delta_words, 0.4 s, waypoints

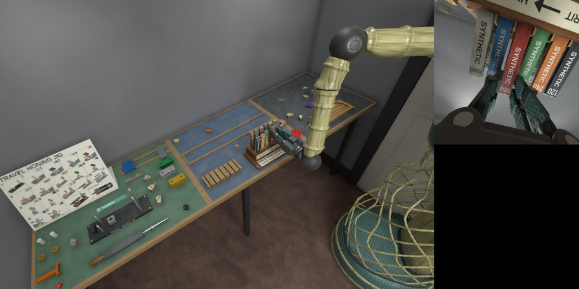R 214 788 841, -53 -5 85, -85 0 -53, 24. Base. Camera 954, -8 71 70, 99 11 0

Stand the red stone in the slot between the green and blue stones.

R left 1 down 9 away 1 tipnear 1 close 10 B500500500
